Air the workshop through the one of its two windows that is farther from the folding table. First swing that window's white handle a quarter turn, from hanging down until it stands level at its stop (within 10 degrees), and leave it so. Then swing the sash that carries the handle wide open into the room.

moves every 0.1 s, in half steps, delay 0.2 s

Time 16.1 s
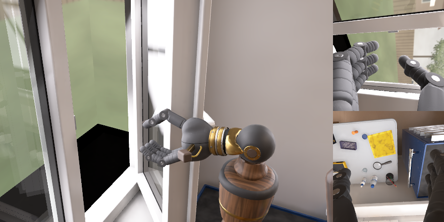C527 R691658343500600500409500542126t500425645i523574647m500574647r477574647e677565266 L495606425410518539491403524034t500527645i523475647m500475646r477475647e542681398

L562496528495538493500
L569498525495532493500
L574502525495528493500
L583504530492526492500r500501499
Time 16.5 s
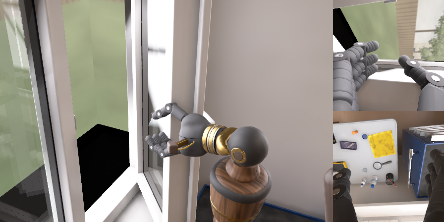C527 R691658343500600500409500542126t500425645i523574647m500574647r477574647e676565266 L501604433428521566497404527034t500527645i523475647m500475646r477474647e538678401

L588506532491524493500r500501499
L590506533493522494500
L589506536495518498500
L588504536496514500500
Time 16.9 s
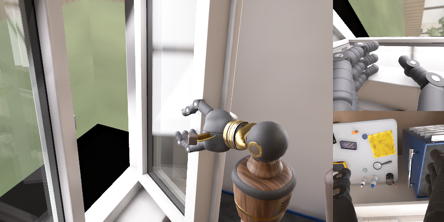C527 R691658343500600500409500542126t500425645i523574647m500574647r477574647e676565266 L519606440442528577498406533034t500527645i523475647m500475646r477476646e554675395

L578502540498510501500
L568500542501510502500r500498500
L556500539502508504500r500498501
L546502537502506504500
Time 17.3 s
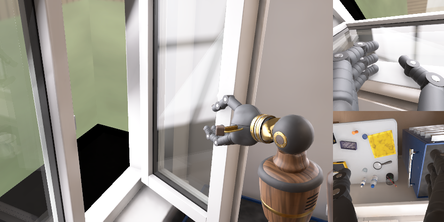C527 R691658343500600500409500542126t500425645i523574647m500574647r477574647e676565266 L535606447449530581501407536034t500527645i523475647m500475646r477476646e567673388

L539502531503506501500
L532502523t500504500i500495500m500496500r500495500
L510500502500504500500t500513500i500487500m500487500r500485500
L484496479t500518500i500482500m500483500r500482500
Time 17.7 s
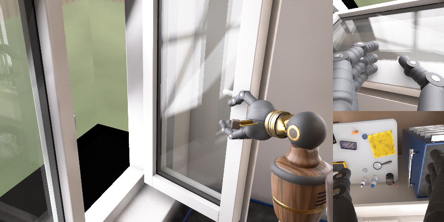C527 R691658343500600500409500542126t500425645i523574647m500574647r477574647e676565266 L547607456453529584505406535034t500527645i523475647m500475646r477474647e571673385

L465494459499502498500t500515500
L457496447498502496500r500493500
L455500441497502497500
L458502444497504497500m500498500
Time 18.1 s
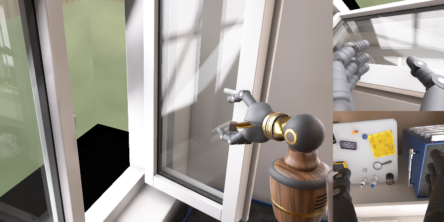C527 R692658343500600500409500542126t500425645i523574647m500574647r477574647e676565266 L545606452455529584505406535062t500540645i523460647m500461646r477459647e571673385

L474502465
hold
hold
hold
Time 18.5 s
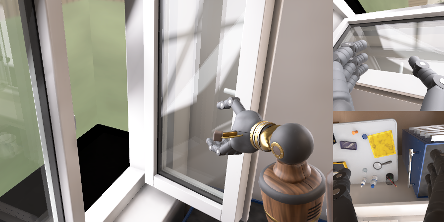C527 R691658343500600500409500542126t500425645i523574647m500574647r477574647e676565266 L536607441458531585504407536069t500544645i523457647m500457646r477457647e571673385

hold
hold
hold
hold
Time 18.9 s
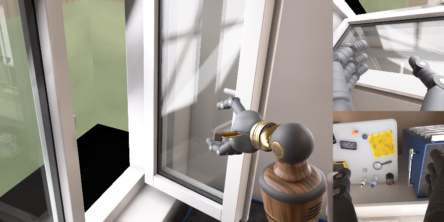C527 R691658343500600500409500542126t500425645i523574647m500574647r477574647e676565266 L537607442457531585504407536069t500544645i523457647m500457646r477457647e571673385

hold
hold
L499500498
hold
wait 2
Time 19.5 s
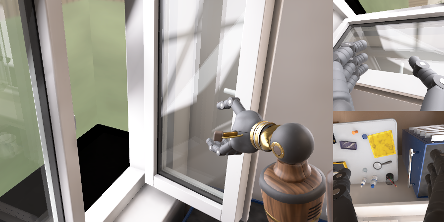C527 R691658343500600500409500542126t500425645i523574647m500574647r477574647e676565266 L537607441457531585504407536069t500544645i523457647m500457646r477457647e571673384

hold
hold
hold
hold
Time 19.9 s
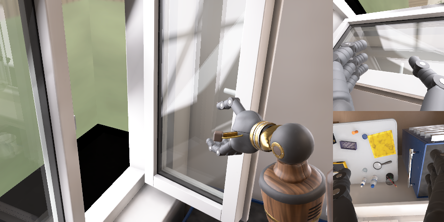C527 R691658343500600500409500542126t500425645i523574647m500574647r477574647e676565266 L537607441457531585504407536069t500544645i523457647m500457646r477457647e571673384

hold
hold
hold
hold
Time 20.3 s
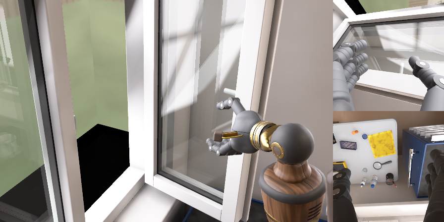C527 R691658343500600500409500542126t500425645i523574647m500574647r477574647e676565266 L537607441457531585504407536069t500544645i523457647m500457646r477457647e571673384

done
